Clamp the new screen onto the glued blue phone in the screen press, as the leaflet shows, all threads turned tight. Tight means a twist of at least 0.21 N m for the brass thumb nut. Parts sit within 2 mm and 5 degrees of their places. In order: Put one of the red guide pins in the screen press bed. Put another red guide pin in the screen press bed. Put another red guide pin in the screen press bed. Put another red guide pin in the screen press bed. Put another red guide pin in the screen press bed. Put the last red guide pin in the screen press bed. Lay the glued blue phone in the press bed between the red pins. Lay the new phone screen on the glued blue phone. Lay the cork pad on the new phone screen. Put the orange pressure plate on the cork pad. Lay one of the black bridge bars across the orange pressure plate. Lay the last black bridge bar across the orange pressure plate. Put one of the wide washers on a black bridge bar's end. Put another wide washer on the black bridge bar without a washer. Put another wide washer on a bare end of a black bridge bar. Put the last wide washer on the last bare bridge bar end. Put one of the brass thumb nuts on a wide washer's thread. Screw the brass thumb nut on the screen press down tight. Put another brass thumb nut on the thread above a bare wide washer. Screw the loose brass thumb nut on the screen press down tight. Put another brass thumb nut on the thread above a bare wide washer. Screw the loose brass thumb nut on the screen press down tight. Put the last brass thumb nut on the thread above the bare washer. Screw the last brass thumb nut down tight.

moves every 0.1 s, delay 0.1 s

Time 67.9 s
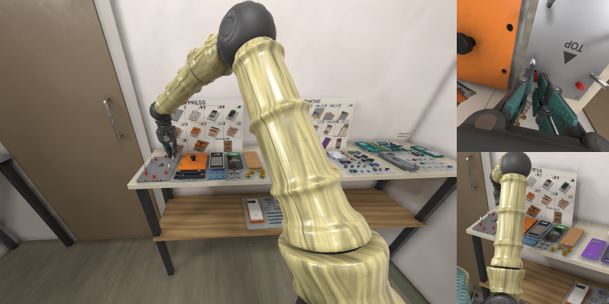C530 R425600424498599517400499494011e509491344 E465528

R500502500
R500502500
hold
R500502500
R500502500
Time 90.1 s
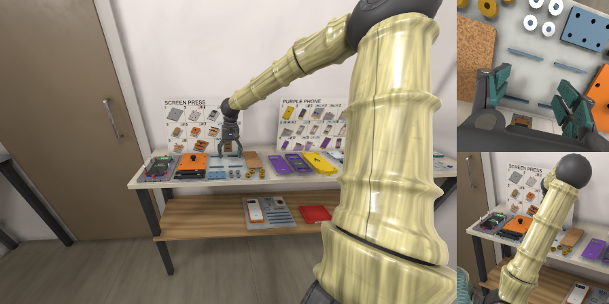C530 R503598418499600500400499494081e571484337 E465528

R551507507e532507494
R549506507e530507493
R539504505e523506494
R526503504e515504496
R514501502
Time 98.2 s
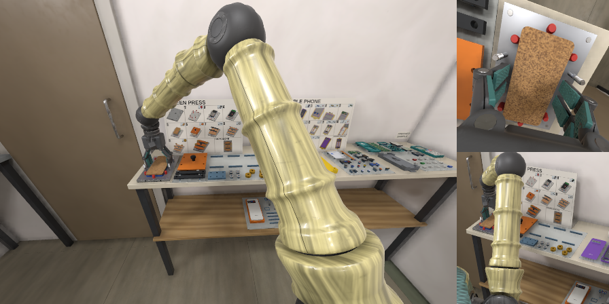C530 R415604405499600500400499494082e504492343 E465528

R500496500
R500491500
R501483500
R504473500
R511469503500500500460
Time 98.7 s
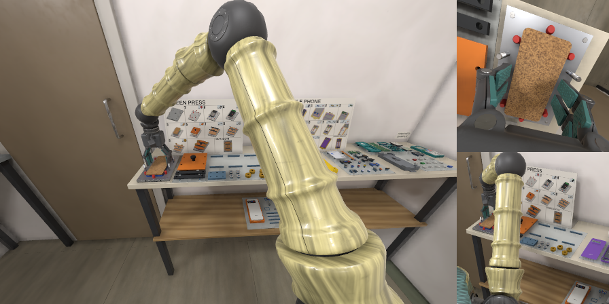C530 R416600405499600500400499494081e505491342 E465528

R521473507500500500460e523490497
R532483510500500500460e529492501
R540494513500500500474e532493503
R543502513e531495504
R544507514e531497505
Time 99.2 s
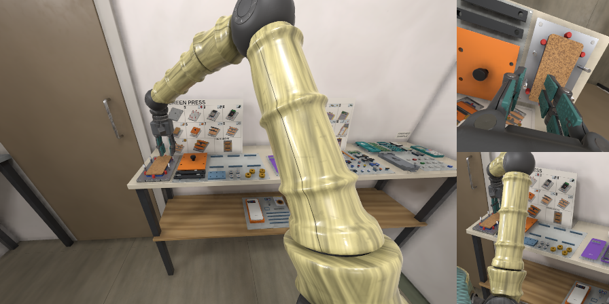C530 R426589409499600500400499494035e517486341 E465528

R543510514e529500506
R541511513e527501505
R532510509e521501504
R521507506
R511504503
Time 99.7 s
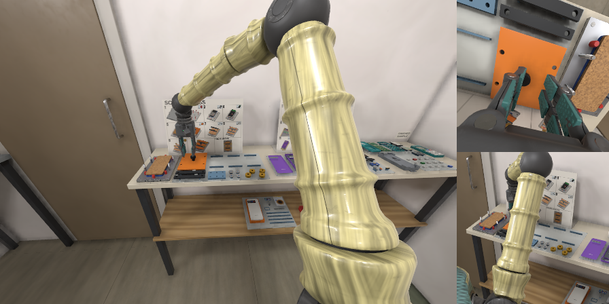C530 R451594417498600500400498494035e532485344 E465528

R504502501
hold
hold
hold
R500501500
R500504500
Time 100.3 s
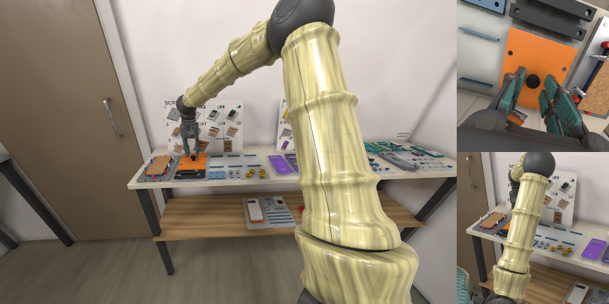C530 R454595418499600500400499494035e534485344 E465528

R500509500
R500513500
R500511500
R500507499
hold
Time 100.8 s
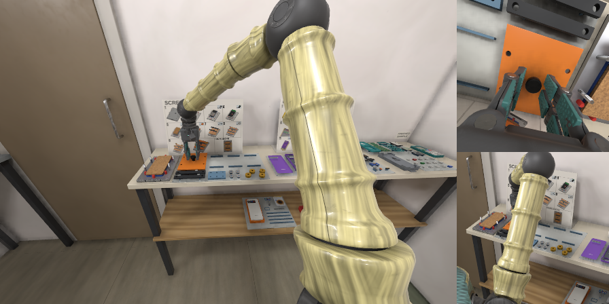C530 R454600418499600500400499494035e533487345 E465528

hold
R499500500500500500481
hold
hold
hold
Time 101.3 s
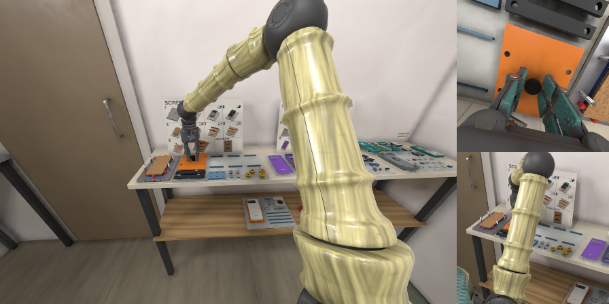C530 R454601418499600500400499494026e533487346 E465528

hold
hold
R500492500
R498484499
R493473497
R485466494e497492491
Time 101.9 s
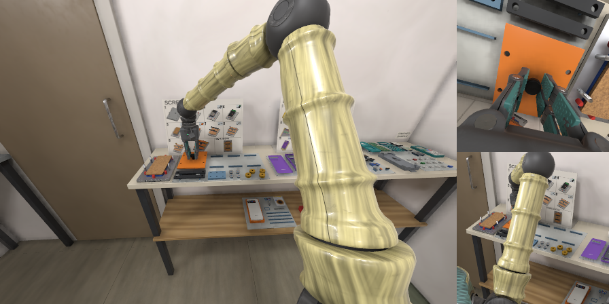C530 R453597418499600500400499494025e533486344 E465528

R472468491e488494492
R461478488e476498493
R452492485e466502495
R448501483e462505497
R449506483e462507498
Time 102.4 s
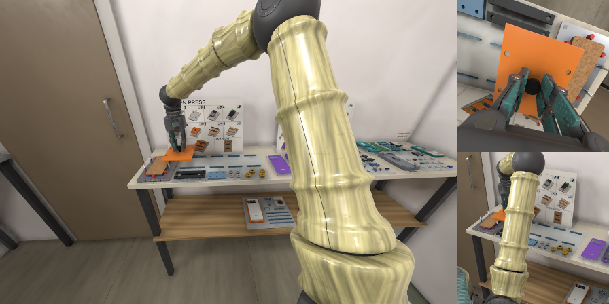C530 R437585412499600500400499494025e524484340 E465528

R453507485
R466507489
R480505493
R492502497
R498500499
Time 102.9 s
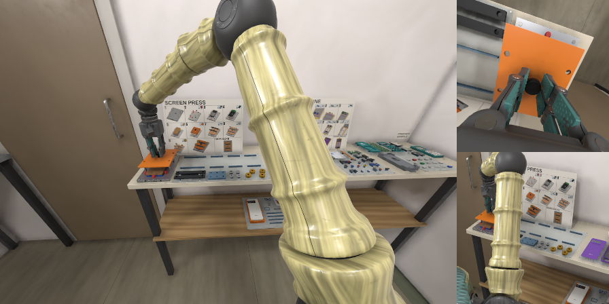C530 R417589406500600500400500494025e507488339 E465528

hold
hold
R500500500
R500501500
R500502500
R500503500
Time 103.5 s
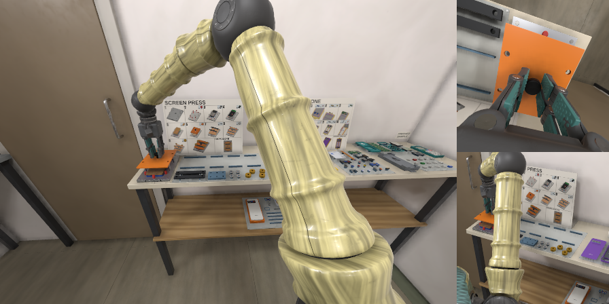C530 R415589405499600500400499494025e506488339 E465528

R500502500
R500501500
R500501499
R500501499
R500502500
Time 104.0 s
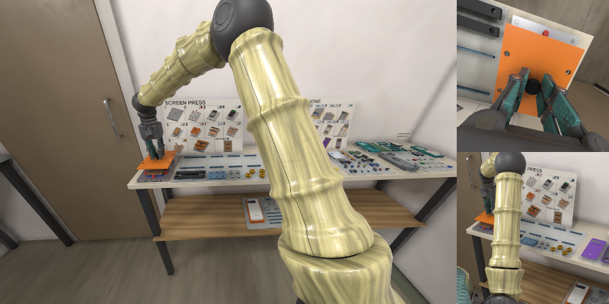C530 R415591405499600500400499494025e506488340 E465528

R500503500
R500505500
R500505500
R500505500
R500505499
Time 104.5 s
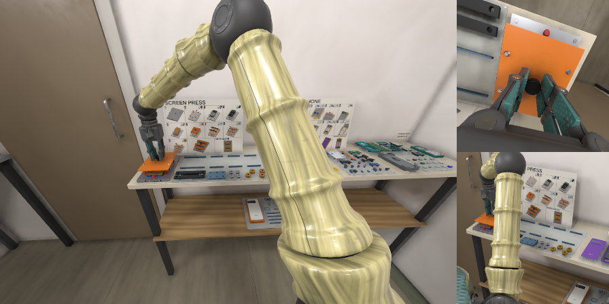C530 R415593405499600500400499494025e506489340 E465528

R500505499
R500505499
R500505500
R500504500
hold
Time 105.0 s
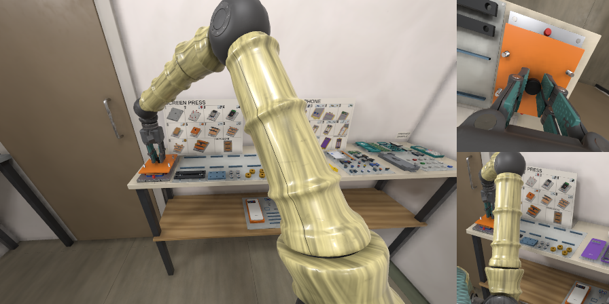C530 R415596405499600500400499494025e505490341 E465528

hold
R500501499500500500510
R500501499500500500509
hold
hold
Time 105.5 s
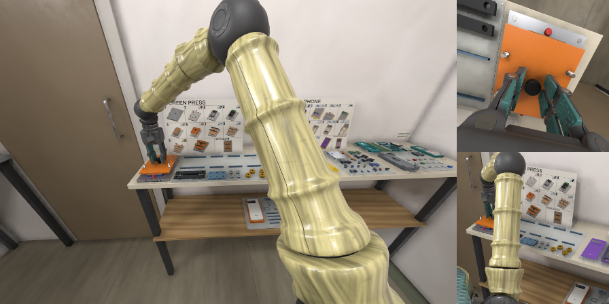C530 R415597405499600500400499494034e505490341 E465528

R500497500
R500492500
R500484500
R501476499500501500500e507494496
R503472498500504500488e508492494
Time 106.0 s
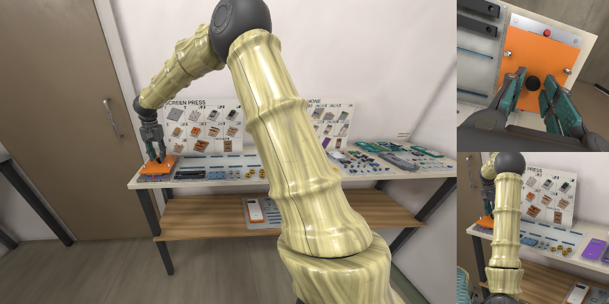C530 R415592405499600500400499494034e505489340 E465528

R506478498500509500500
R509486496500514500500
R511495495500517500500
R512499494500518500500
R513502493499519499500
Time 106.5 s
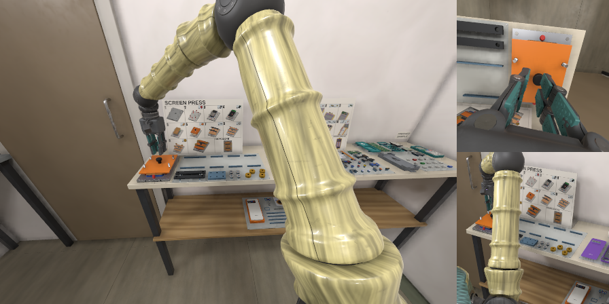C530 R420584404499600500401499517022e508483334 E465528

R513502494500519500500
R513503494500519500500
R513503494500519500500
R512503494500518500500e500493488
R513504494500518499500e500494488
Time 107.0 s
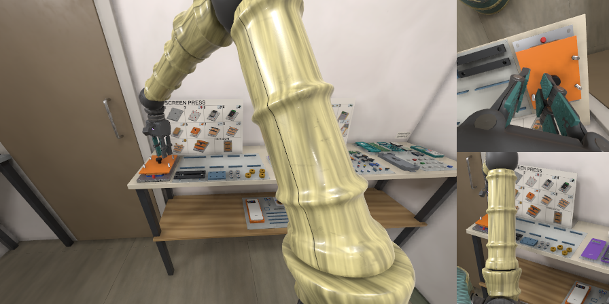C530 R427586400499600500414499550022e508478326 E465528

R514503494500518499500
R513503494500519500500
R512503494500519500500
R513504494500519500500
R513504494500519500500
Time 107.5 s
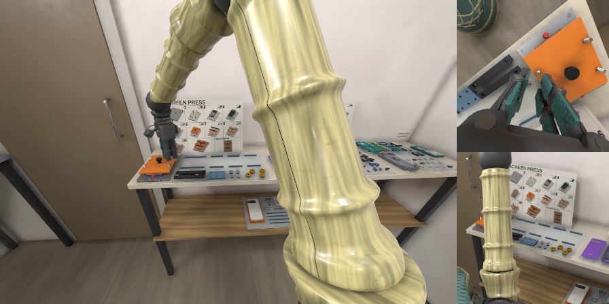C530 R434588397499600500436499577022e507475319 E465528

R513504493500518499500
R513505494500519499500
R512509494500519500500
R513513494500519500500e494498492
R513517494500518500500
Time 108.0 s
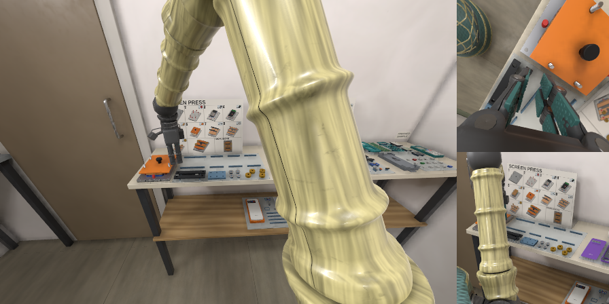C530 R441592394499600500467500595022e503472311 E465528

R512519495500517500500
R510518495500514500500
R507514496500510499500
R503509498500506500500
R501504499
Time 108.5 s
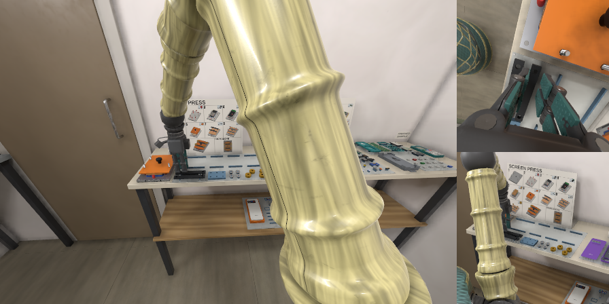C530 R446601392500600500493500600022e498473308 E465528

hold
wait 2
R500500500
hold
R500501500
R499503500
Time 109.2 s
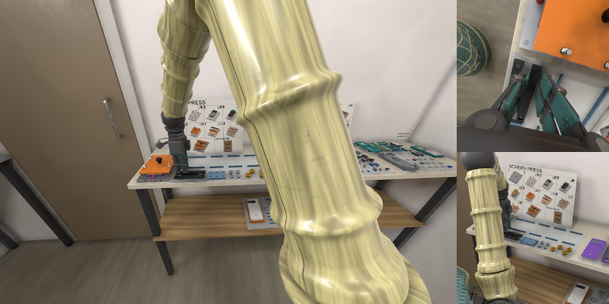C530 R447601392499600500494500600022e498473309 E465528

R499505500
R499507499
R500507499
R500505500
hold
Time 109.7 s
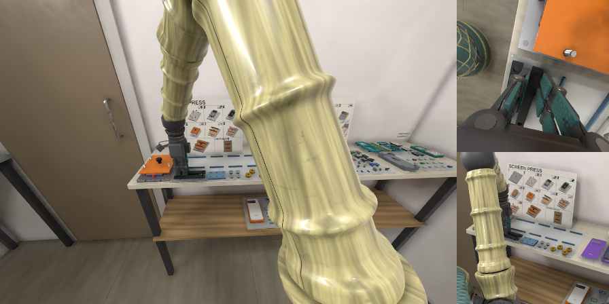C530 R446605392499600500494500600022e497474310 E465528

hold
R500500499500500500489
hold
R500500500
hold
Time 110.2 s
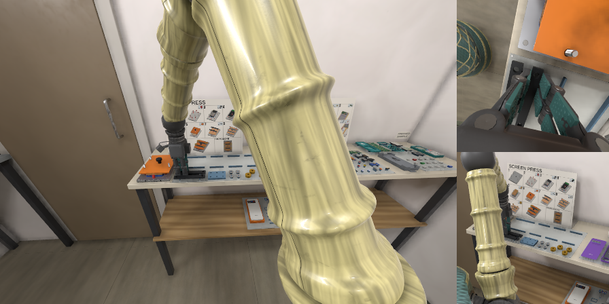C530 R446605391499600500494500600018e497474310 E465528

hold
R500499500500500500492
hold
hold
R500494500
R498486500
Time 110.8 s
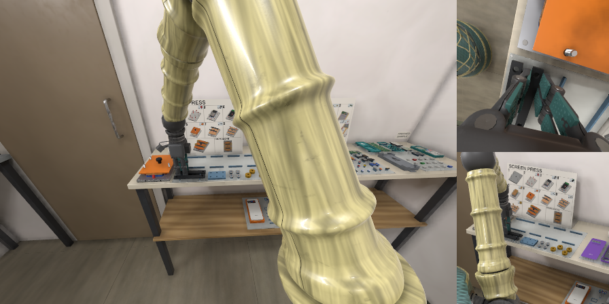C530 R446605392499600500494500600018e497474310 E465528

R493474503
R487467507e501496493
R477468513e495502499
R467474518e486509506
R458484522e478516514
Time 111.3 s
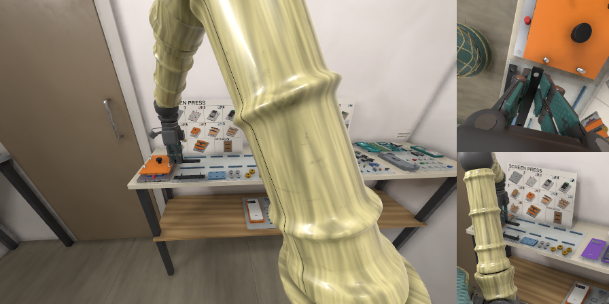C530 R441592395499600500494500600018e497473308 E465528

R454492524e474520520
R453499526e472525523
R454503526e472528524
R458509522e474528522
R464513519
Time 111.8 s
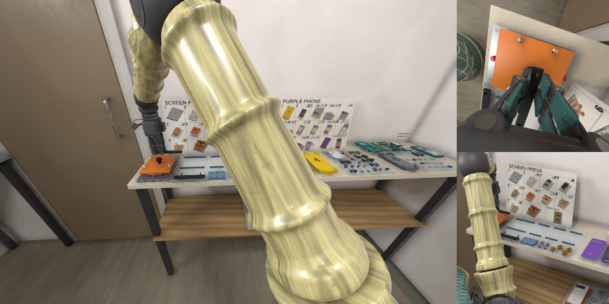C530 R414588409500600499494501600018e483485318 E465528

R477514513
R489512506
R496506502
hold
hold
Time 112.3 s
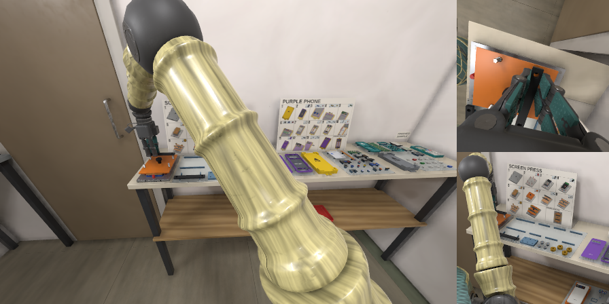C530 R406593414499600500494500600018e475494325 E465528

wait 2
R500501500
R500503500
R500504500
R499503499
R499502499
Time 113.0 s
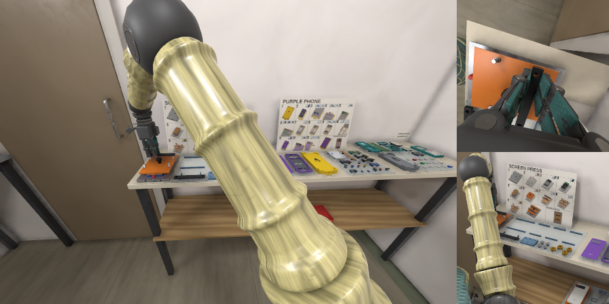C530 R406594414499600500494500600018e475494325 E465528

R500501500
R501501500
R500501500
R500503500
R500505500
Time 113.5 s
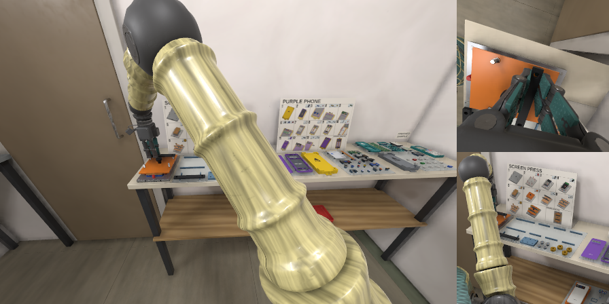C530 R405596414499600500494500600018e474495325 E465528

R500506499
R500505499
R500505500
R500505500
R500505500
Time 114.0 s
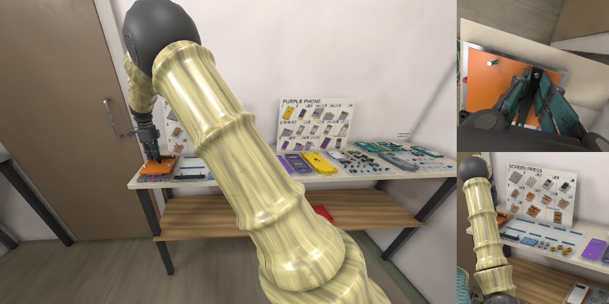C530 R406598414499600500494500600018e474495326 E465528

hold
hold
R500501500500500500510
R500501500500500500505
hold
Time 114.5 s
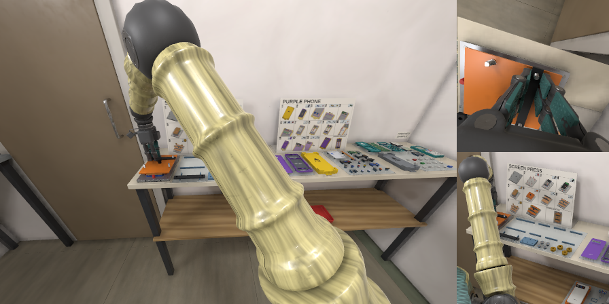C530 R405600414499600500494500600024e473496326 E465528

hold
R500499499
R500493499
R500485500
R501474499
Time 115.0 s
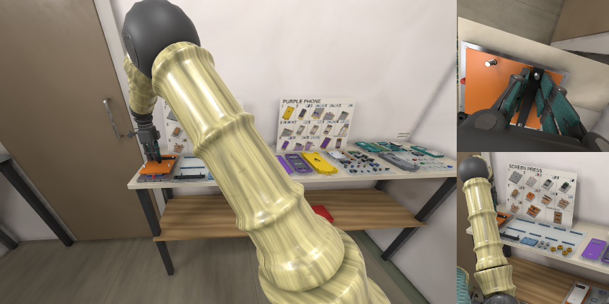C530 R406599414499600500494500600023e474495325 E465528

R504468496500500500503
R513470490
R524479482e521476483
R534491475
R541500470
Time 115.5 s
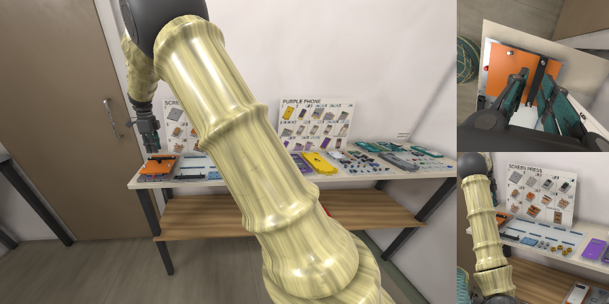C530 R411585410499600500494500600026e480487319 E465528

R543506468
R543509468
R543515469e524480479
R540519470e521484484
R534525474e515489489
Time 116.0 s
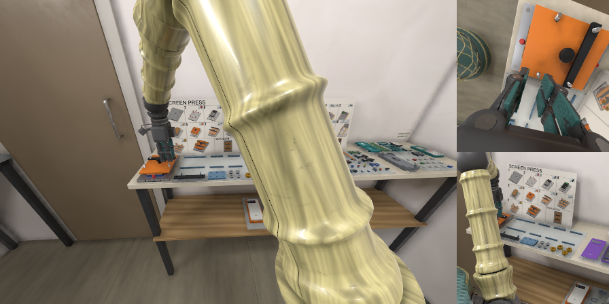C530 R434589393499600501494499600026e494474306 E465528

R527527479e509494494
R518523487e504499499
R510515493e501500501
R504507497e500500501
Re499500500
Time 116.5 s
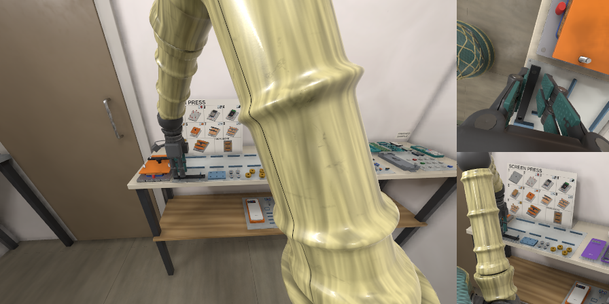C530 R447601383499600500494500600026e499470302 E465528

hold
hold
hold
hold
R500502499
R500504499
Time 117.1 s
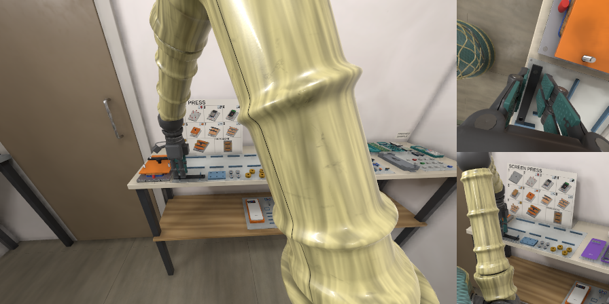C530 R447602383499600500494500600026e498471303 E465528

R499506500
R499507500
R500506500
R500503500
R500501500
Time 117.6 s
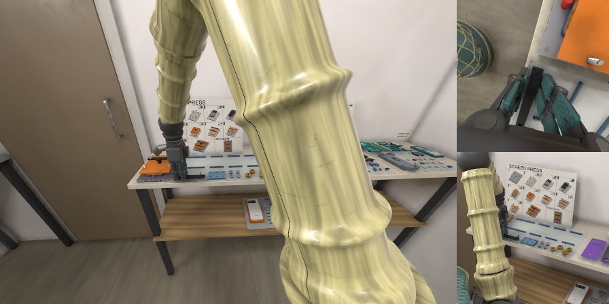C530 R447605383499600500494500600026e497471304 E465528

R500500499501500500485
hold
hold
hold
hold
R500500500500500500492
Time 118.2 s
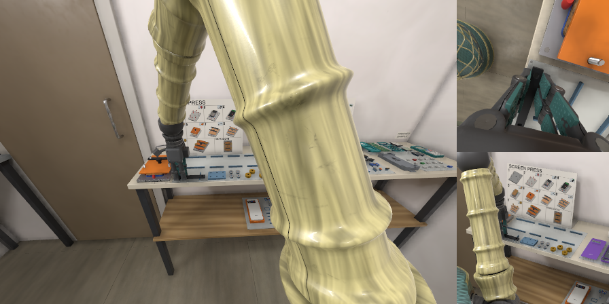C530 R447605383499600501494499600018e497471303 E465528

hold
hold
R500495500
R499488500
R493478502e505496495
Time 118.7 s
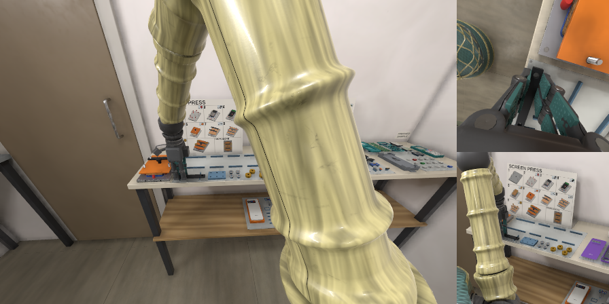C530 R447604383499600501494499600018e497471303 E465528

R485473504
R475474508
R465479511
R458485513
R455491514
